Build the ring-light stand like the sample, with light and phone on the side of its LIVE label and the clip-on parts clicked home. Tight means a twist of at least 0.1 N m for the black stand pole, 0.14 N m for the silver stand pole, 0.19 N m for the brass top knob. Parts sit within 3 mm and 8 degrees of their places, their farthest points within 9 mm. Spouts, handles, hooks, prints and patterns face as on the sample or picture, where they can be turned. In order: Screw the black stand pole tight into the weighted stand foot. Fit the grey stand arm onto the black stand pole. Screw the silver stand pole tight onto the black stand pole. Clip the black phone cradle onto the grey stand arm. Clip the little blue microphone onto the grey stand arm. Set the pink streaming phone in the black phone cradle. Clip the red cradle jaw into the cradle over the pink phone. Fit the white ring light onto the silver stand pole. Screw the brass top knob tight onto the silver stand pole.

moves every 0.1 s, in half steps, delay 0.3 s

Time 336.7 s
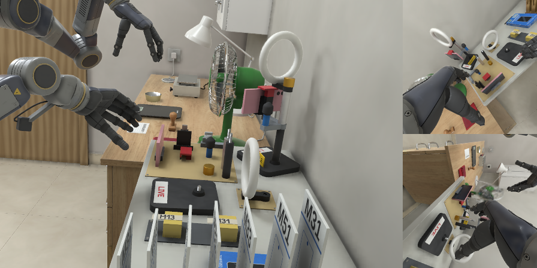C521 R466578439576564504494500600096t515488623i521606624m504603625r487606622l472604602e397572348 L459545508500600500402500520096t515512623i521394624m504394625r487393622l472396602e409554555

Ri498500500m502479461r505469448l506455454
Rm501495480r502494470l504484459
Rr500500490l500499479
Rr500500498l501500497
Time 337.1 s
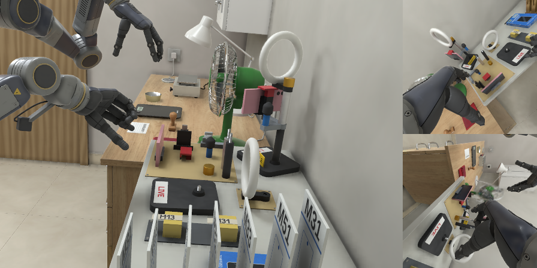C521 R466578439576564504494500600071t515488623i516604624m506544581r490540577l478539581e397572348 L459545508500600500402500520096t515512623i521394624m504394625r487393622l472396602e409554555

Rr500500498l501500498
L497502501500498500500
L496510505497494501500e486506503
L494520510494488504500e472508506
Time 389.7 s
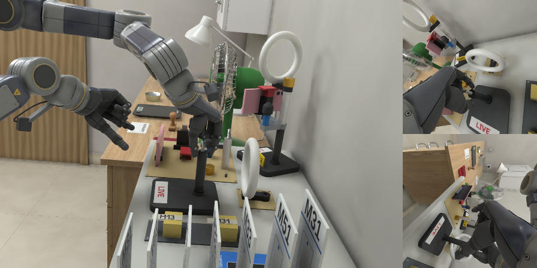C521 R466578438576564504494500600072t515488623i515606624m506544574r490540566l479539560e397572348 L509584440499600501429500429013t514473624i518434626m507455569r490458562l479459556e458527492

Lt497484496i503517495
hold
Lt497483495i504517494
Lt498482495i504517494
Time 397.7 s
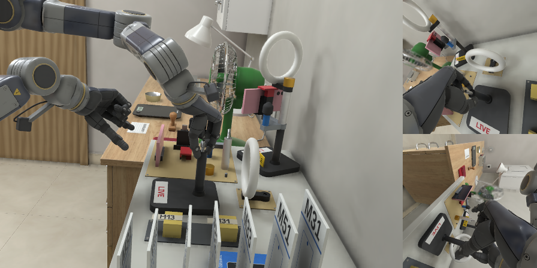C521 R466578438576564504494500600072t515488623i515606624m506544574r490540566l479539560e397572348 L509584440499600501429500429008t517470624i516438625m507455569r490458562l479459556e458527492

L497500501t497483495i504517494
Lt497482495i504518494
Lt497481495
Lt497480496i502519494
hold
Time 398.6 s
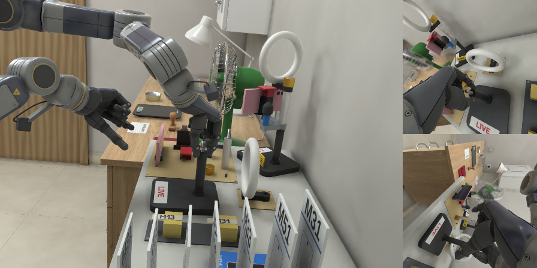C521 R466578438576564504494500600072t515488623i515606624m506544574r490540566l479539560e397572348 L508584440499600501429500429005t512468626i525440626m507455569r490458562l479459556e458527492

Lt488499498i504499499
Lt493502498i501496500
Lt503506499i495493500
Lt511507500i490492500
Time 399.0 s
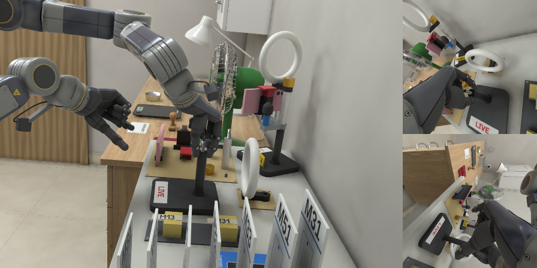C521 R466578438576564504494500600072t515488623i515606624m506544574r490540566l479539560e397572348 L509584440499600501429500429002t503467625i529443625m507455569r490458562l479459556e458527492

Lt512506500i488495500
Lt499499500i501500500
Lt502500500i496499500m500501504r500500502l500501501
Lt504500500i496499500m500501505l500502503
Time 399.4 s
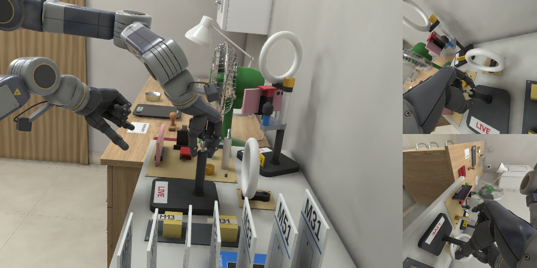C521 R466578438576564504494500600072t515488623i515606624m506544574r490540566l479539560e397572348 L509584440499600501429500429013t511473624i520434625m507455569r490458562l479459556e458527492

Lt506503500i496497500
L497498501498498499500i498498500r500501502l500500502
L498496499t500497500i498502500r500502503
L498498499499500497500t500495500i499505500
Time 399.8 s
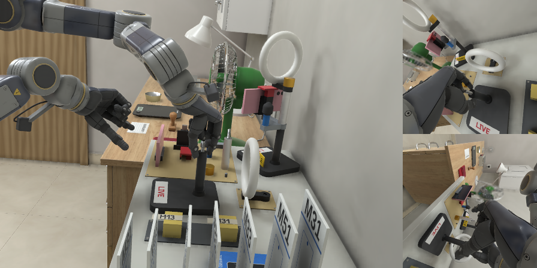C521 R466578438576564504494500600072t515488623i515606624m506544574r490540566l479539560e397572348 L509584440499600501429500429014t515474624i516433626m507456574r490458564l479461559e458527492

L497498501t500495500i500506500r500501501
Lt500496500i501506500
Lt500497499i500505498
Lt502480493i503520492m500500498r500500498l501500498
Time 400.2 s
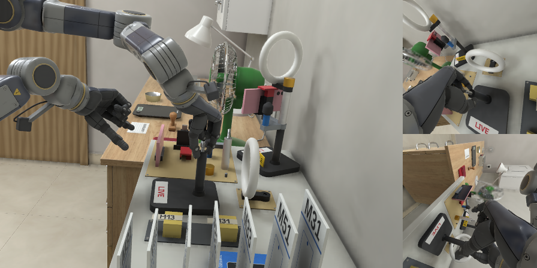C521 R466578438576564504494500600072t515488623i515606624m506544574r490540566l479539560e397572348 L509584440500600500429500429010t515471624i515436626m507456574r490460566l478461559e458527493

Lt504466484i506533483m500500497r500500497
Lt505460479i508538478m500500497r500500497l501500497
Lt505461480m500500497r500500497
L497498501500510500500i508538478m500500497r500500497l500500498
L497498501500524500500m500500497r500500497l500500498
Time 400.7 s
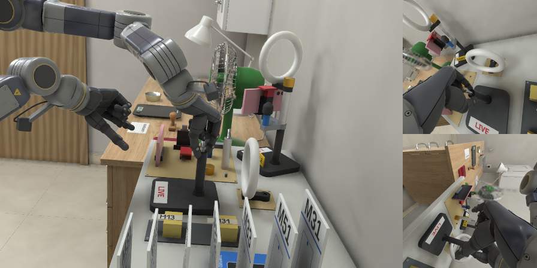C521 R466578438576564504494500600072t515488623i515606624m506544574r490540566l479539560e397572348 L509584440500600500429500429006t515468624i516438625m507456571r490460564l479461557e458527493

L497498503500530500500m500500497r500500497l500500498
L499498504500532500500
L499498502500532500500m500500497r500499497l500499498
L499498502498532499500e497496529
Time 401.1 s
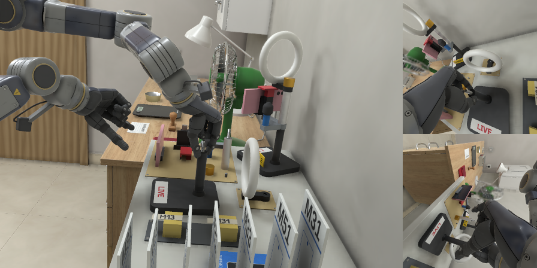C521 R466578438576564504494500600072t515488623i515606624m506544574r490540566l479539560e397572348 L508584440500600500420501440006t517468624i515438625m507456568r490460560l479460554e458527497

L500498500498532499500t499462480m500500497l500499498
L500498500498532499500m500499498r499499499
L500496500500532500500
L500496500500532500500t495463481i508539478m500499499r500499499l500499499
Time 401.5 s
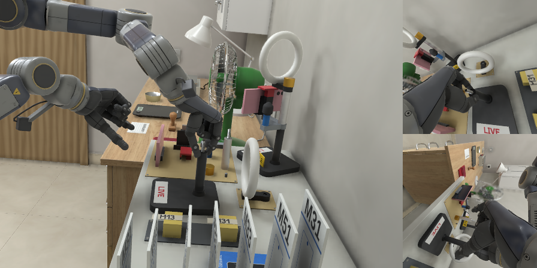C521 R466578438576564504494500600072t515488623i515606624m506544574r490540566l479539560e396572348 L508584441500600500408500461005t522467623i515438625m507456565r490459557l479459552e457527504

L501496498498522499500e496496520
L501496498498510499500t491464481i508539477r500498499
hold
hold
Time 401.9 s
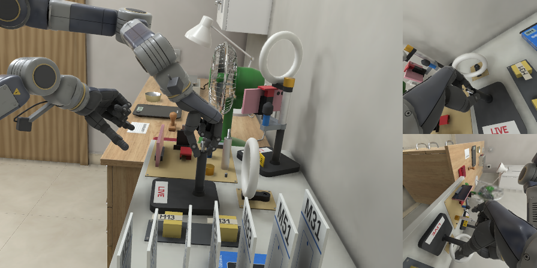C521 R466578438576564504494500600072t515488623i515606624m506544574r490540566l479539560e396572348 L508584441500600500402500480005t526466623i515439625m507455563r490458556l478458551e456527510

Lt489464481
hold
hold
L498498499500500500500t487464481
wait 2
Lt486464480i508540476
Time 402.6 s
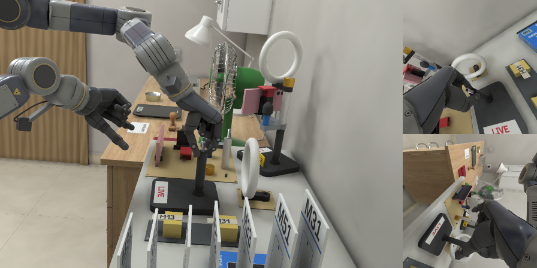C521 R466578438576564504494500600072t515488623i515606624m506544574r490540566l479539560e396572348 L508584441500600501402500481005t525466623i515439625m507455563r490457556l478458551e456526510

L497498501500500500500
hold
hold
hold
Lt491469485i506534482
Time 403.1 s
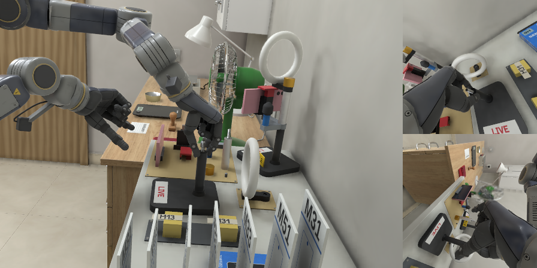C521 R466578438576564504494500600072t515488623i515606624m506544574r490540566l479539560e396572348 L508584441500600501402500480005t525466623i515438625m507455563r490457556l478458551e456526510

Lt494488496i502514495
Lt500501500i500499500
Lt499502500i500498500
Lt499503500i500497500
Lt498503500i500496500
Lt494509501i500492500m500500503r500501502l500501501
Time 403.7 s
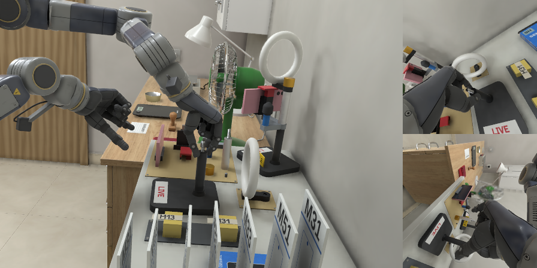C521 R466578438576564504494500600072t515488623i515606624m506544574r490540566l479539560e396572348 L508584441500600501402500480008t527468623i515436625m507455563r490457556l478458551e456526510

Lt492508501i500495500m499501506r500502506l501502505
Lt493505501r500501504l500502504
L498500499t495501500m500500506r500503504l501502504
Lt497500500m500501505r500502504l501502503
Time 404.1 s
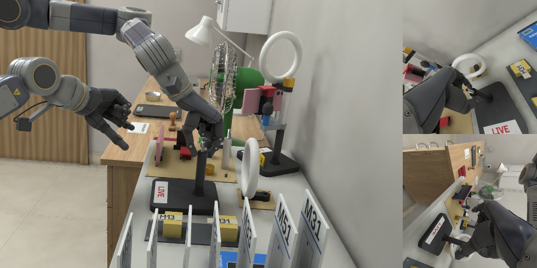C521 R466578438576564504494500600072t515488623i515606624m506544574r490540566l479539560e396572348 L508584441500600501402500481019t521476624i515429625m507455566r490458558l478459553e456526510

Lt498500500
Lm500501503l500500502
Lm500500502r500500502
hold
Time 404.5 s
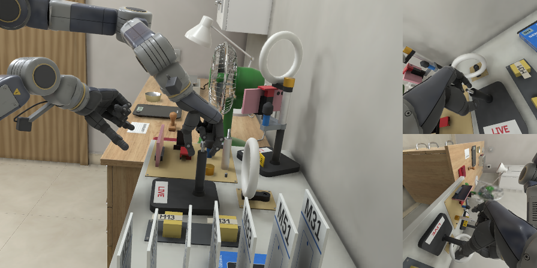C521 R466578438576564504494500600072t515488623i515606624m506544574r490540566l479539560e396572348 L508584441500600501402500481019t516477624i515429625m506457573r490461564l479462558e456526510

L497496501r500499501l500499501
L498484499498502499500r500499501
L499472497
L498462499500500500500
L497456503
L487460516
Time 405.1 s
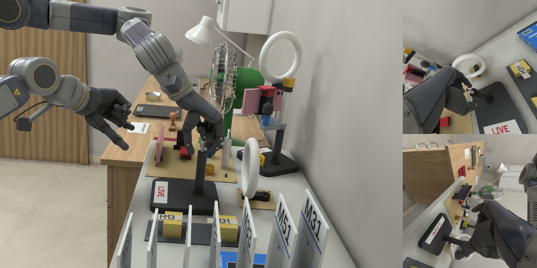C521 R466578438576564504494500600072t515488623i515606624m506544574r490540566l479539560e396572348 L508582441500600500402500481019t516477624i515429625m506457574r490460566l478461559e456525511

L477470530e493482529
L475484535500502500500e489484539
L477494536e487496538
L485498522500502500500
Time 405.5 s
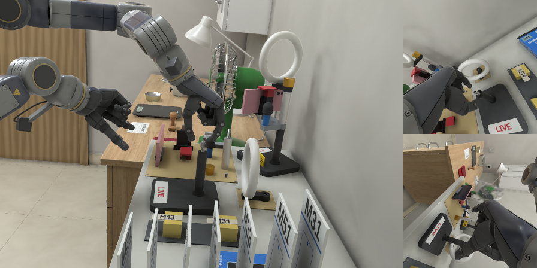C521 R466578438576564504494500600072t515488623i515606624m506544574r490540566l479539560e396572348 L507574443500600500402500481019t516477624i515429625m506457574r490460566l478461559e455521514

L493500506
hold
hold
hold
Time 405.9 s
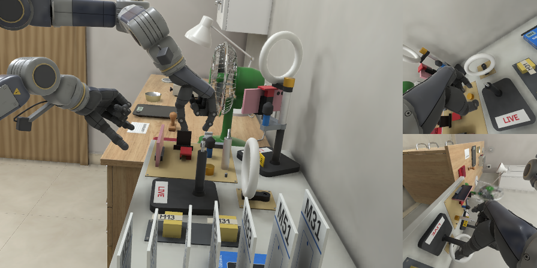C521 R466578439576564504494500600072t515488623i515606624m506544574r490540566l479539560e397572348 L503573449500600500401500483019t515477624i515429625m506457574r490460566l478461559e453521520

Lt499503500i500496501m500500503
Lt499513502i502487502m499498518
Lt499525501i502475501m498478541
Lt500529498i506472498m499448545
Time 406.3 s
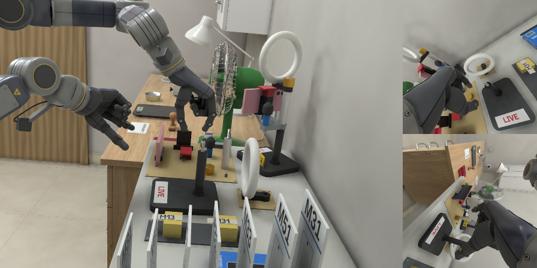C521 R466578438576564504494500600072t515488623i515606624m506544574r490540566l479539560e397572348 L503573449500600500401500483020t515478624i515428625m506457575r490460566l478461559e453521520

Lt501521497i506481498m501447529
Li506490498m502461509
Lm501481500
hold
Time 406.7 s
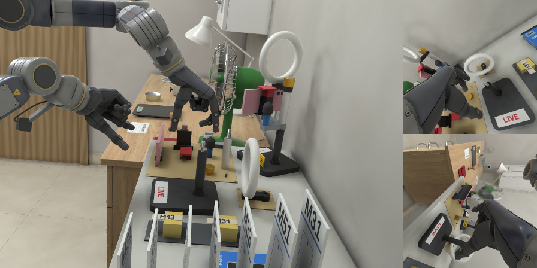C521 R466578438576564504494500600072t515488623i515606624m506544574r490540566l479539560e397572348 L503573449500600500401500483088t515508624i521397625m505412625r490460566l478461559e453521520

Rt500503501i500497501 L497498501t500498501i500502501m500503500
Rt500511502i500489502 L490500513t500489501i500511501m500512500
Rt500511501i500489501 L484504530500502500500t500489501i500511501
Rt500512500i500487500 L476510555500504500500t500488501i500511500m500511500
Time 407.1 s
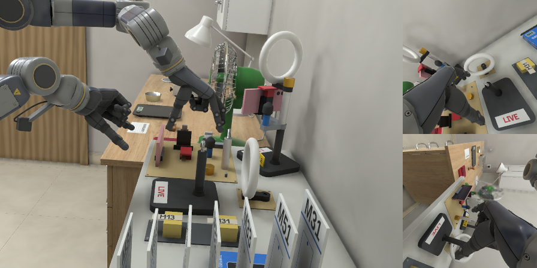C521 R466578438576564504494500600071t515488623i515605624m506544574r490540566l479539560e397572348 L503573449500600500401500483096t515511623i524395624m506395625r490460566l478461559e453521520

Rt500510500i500489500 L471516579500504500500i500510500m500512500e460508573
Rt500511500i500488500 L474522593500506500500i500511500m500512500e447504584
Rt500513500i500488500 L483524597500506500500t499497498i500510500m500512500
Rt500511500i500488500 L496528597500506500500t500493499i500510500m500512500
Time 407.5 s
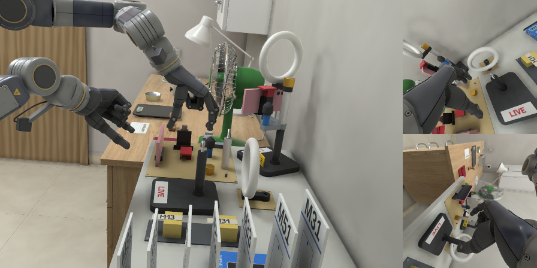C521 R466578438576564505494500600047t515503625i515588625m506544574r490540566l479539560e396572348 L499575461500600501401500485071t516497626i524410626m506411626r490460566l478461559e448522532

Rt500510500i500495500 L508530594500506500500t500491500i500511500m500505500e436516565
Rt500498500 L522534591500506500500t500489500i500505500m500505500e444512549
Rt500507498i500489498m500500499r500500499l500500498 L534534589500506500500t500489500i500504500e454516535
Rt500501500i500498500m500500499r499500500l500500499 L545534582500504500500t500498499i500504499m500503499e467516523
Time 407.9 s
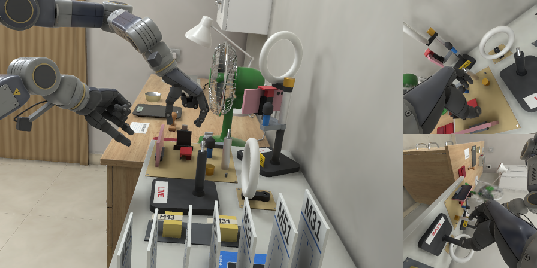C521 R466578439576564504494500600027t515517625i516574626m506543574r490540566l479539560e396572348 L498582482500600500401500490051t515490625i524424626m506425626r490460566l478461559e433525549

Rt500509499i500493499 L556534576500504500500t501487498i499510498m500509498r500500498l501500499e483516510
Rt500500501i500504501m500500501r500500501 L563534568500506500500t500499500i500501500m500501500r499500500l501500500e501512498
L568534561500506500500t500488498i499504499m500504499r500500499l500500499
L574534551501504498500t499502501i500495501m500496501r500500501l500500501
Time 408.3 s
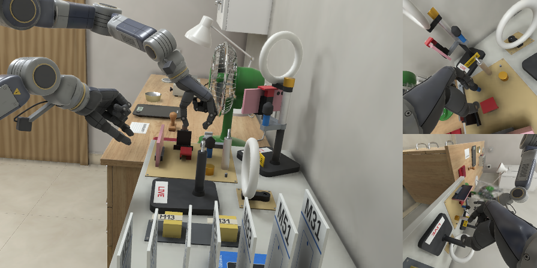C521 R466578439576564504494500600021t515521624i516570625m506543573r490540566l479539559e396572348 L508589501500600500400500494035t515481624i524431625m506430625r490460566l479461559e426528554

L574534542501504498500
L555530528501504498500
L533522513501504498500
L514512503
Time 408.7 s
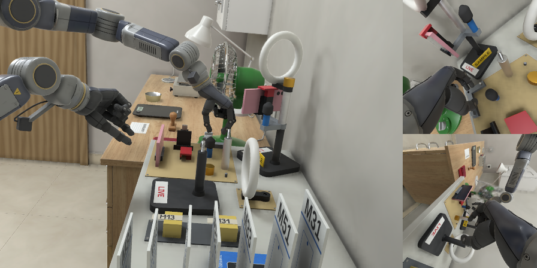C521 R466578439576564504494500600022t515521625i516573626m506543574r490540566l479539559e397572348 L525598513499600500400499498032t515477624i523429625m506430625r490460566l479461559e430533550

hold
hold
hold
hold
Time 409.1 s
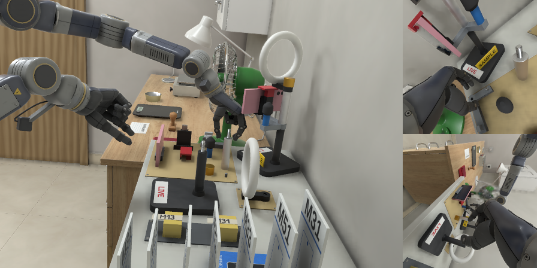C521 R466578439576564504494500600022t515521625i516573626m506543574r490540566l479539559e397572348 L530601515500600500400500499035t515478625i523428626m506429625r490460566l479461560e433535548

hold
L497498497
L498496495
hold
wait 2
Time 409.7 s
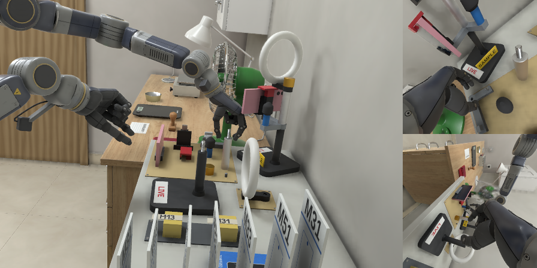C521 R466578439576564504494500600022t515521625i516573626m506543574r490540566l479539559e397572348 L530601515500600500400500499035t515478625i523428626m506429625r490460566l479461560e433535548

L498508499
L500520500e505504493
L500528500
L500532500
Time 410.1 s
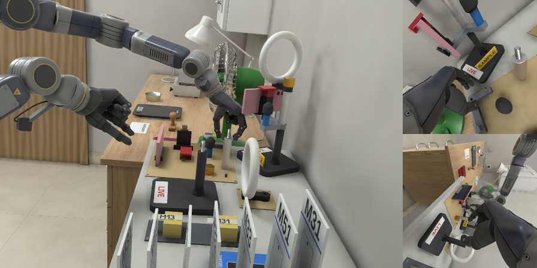C521 R466578439576564504494500600022t515521625i516573626m506543574r490540566l479539559e397572348 L530602515500600500400500499035t515478625i523428626m506429625r490460566l479461560e433536547

L498528499
L498518499
L498512499
L496508499
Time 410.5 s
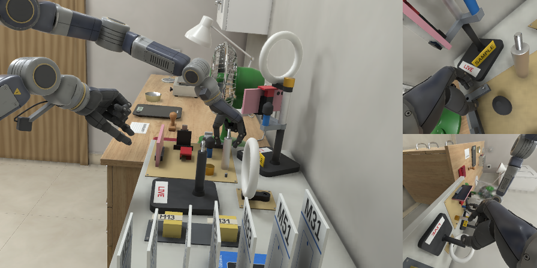C521 R466578439576564504494500600022t515521625i516573626m506543574r490540566l479539559e397572348 L530609515500600500400500499035t515478625i523428626m506429625r490460566l479461560e433538546

hold
hold
L498498499
Lt500493500i500506500m500505500
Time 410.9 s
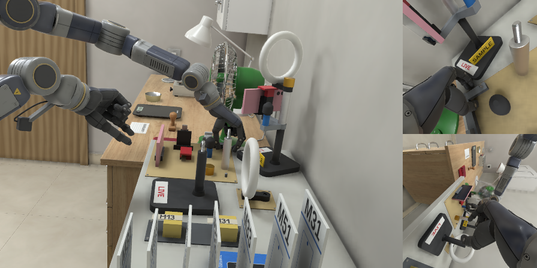C521 R466578439576564504494500600022t515521625i516573626m506543574r490540566l479539559e397572348 L530611515500600500400500499035t515478625i523428626m506429625r490460566l479461560e433540545

hold
Lt500494500i500506500m500505500
Lt500495500i500506500m500505500
Lt500495500i500506500m500505500
Lt500495500i500506500m500505500
Lt500497500m500505500
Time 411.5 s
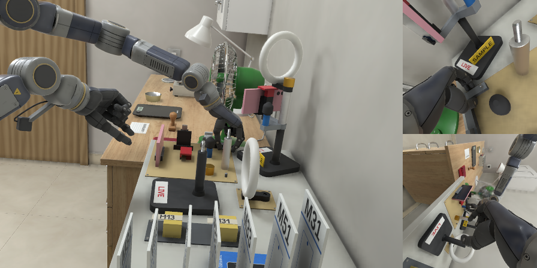C521 R466578439576564504494500600022t515521625i516573626m506543574r490540566l479539559e397572348 L530611515500600500400500499022t515471625i523435626m506434625r490460566l479461560e433540545

Lt500497499i500502499m500501499
Lt501488496i499506498m500504498r500500498l500500499
Lt502478492i498510496m500508496r500500497l500500497
Lt503473489i498514495m500512494r500500497l501500497
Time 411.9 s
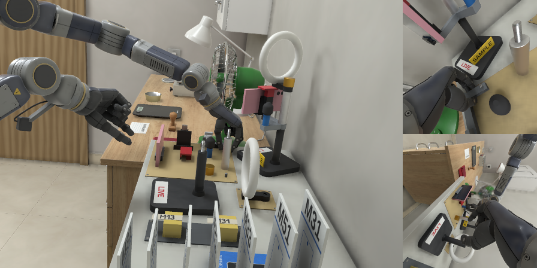C521 R466578439576564504494500600022t515521625i516573626m506543574r490540566l479539559e397572348 L530611515500600500400500499015t515469625i524439626m506439626r490460566l479461560e433540545

Lt503475490m499512494r500500497l501499497
Lr500500497l501499497
Lr500500497
Lr500500497l500500498
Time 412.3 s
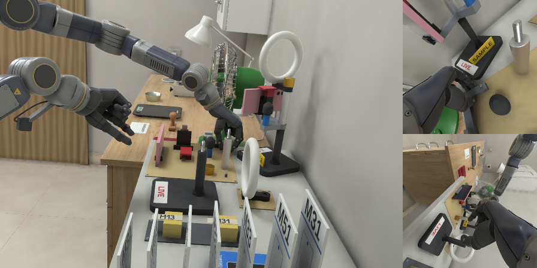C521 R466578439576564504494500600022t515521625i516573626m506543574r490540566l479539559e397572348 L530611515500600500400500499012t515467624i524440626m507439625r490460563l479461557e433540545

hold
Lt504475490r500499497l500500498
L499490497
L496478499
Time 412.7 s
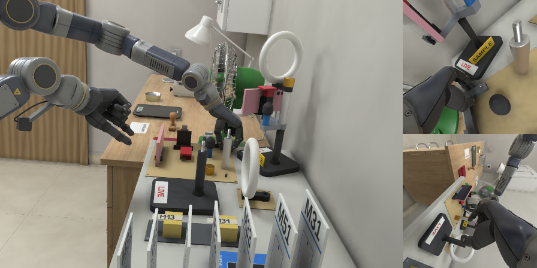C521 R466578439576564504494500600022t515521625i516573626m506543574r490540566l479539559e397572348 L530611515500600500400500499012t514467624i524440626m506439625r490460559l479460554e433540545

L494460498m500512495r499499499l500499499
L489440496500498500500e497470512
L477424489e490458520
L462414483r500499499l500499499e481452527
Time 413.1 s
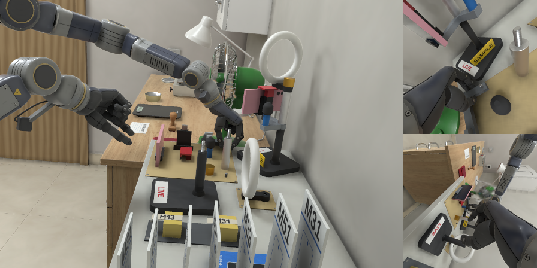C521 R466578439576564504494500600022t515521625i516573626m506543574r490540566l479539559e397572348 L530607515500600500400500499012t515467624i524440626m506439625r490459557l479460552e433538546

L447414470498498499500e476450529
L436422460
L429434450500498500500
L429444442500498500500
